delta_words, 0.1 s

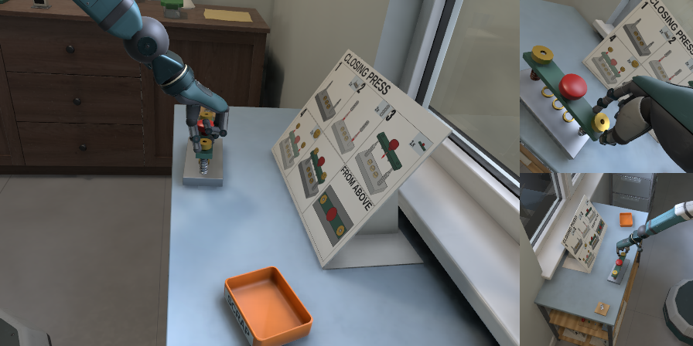R -69 406 780, 0 100 0, 96 0 29, 10, tips -2 27 124, 31 60 126, 7 44 71. Camera 502, 5 51 86, 99 -10 0

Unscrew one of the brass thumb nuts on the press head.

R right 0 open 11t515492500i485507500m500500500
